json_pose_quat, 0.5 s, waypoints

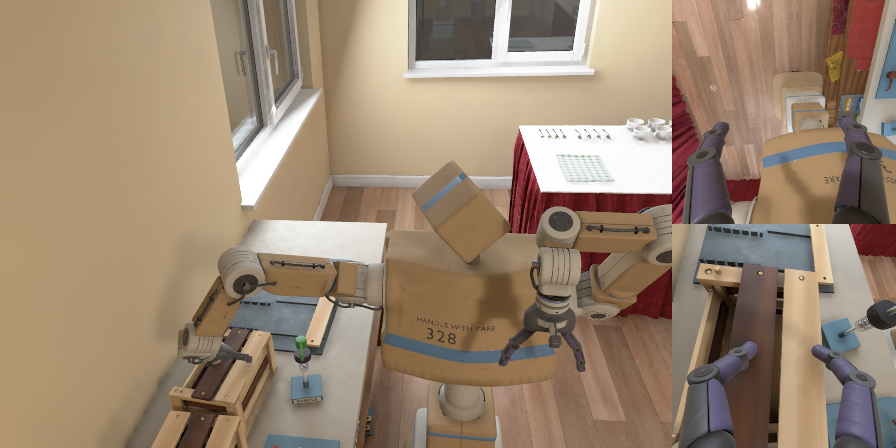R 39 -630 172, -62 12 -78, 8 99 9, 64, tips 0 -40 146, 0 41 147. L 250 131 439, 0 0 -100, 0 -100 0, 126, tips 0 75 146, 0 -74 147. Base. Camera 1132 -88 1271, -85 -17 -50, -17 98 -6
{"right": {"position": [0.039, -0.630, 0.172], "rotation": [0.328, -0.025, -0.943, -0.056], "gripper": 0.064, "thumb": [0.000, -0.040, 0.146], "index": [0.000, 0.041, 0.147]}, "left": {"position": [0.250, 0.131, 0.439], "rotation": [0.001, -1.000, 0.000, 0.001], "gripper": 0.126, "thumb": [0.000, 0.075, 0.146], "index": [0.000, -0.074, 0.147]}, "base": [0.000, 0.000, 0.000]}

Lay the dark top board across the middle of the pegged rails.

{"right": {"position": [0.037, -0.628, 0.192], "rotation": [0.326, -0.023, -0.943, -0.061], "gripper": 0.065, "thumb": [0.000, -0.042, 0.147]}, "left": {"position": [0.250, 0.132, 0.439], "rotation": [0.000, -1.000, 0.000, 0.001]}}
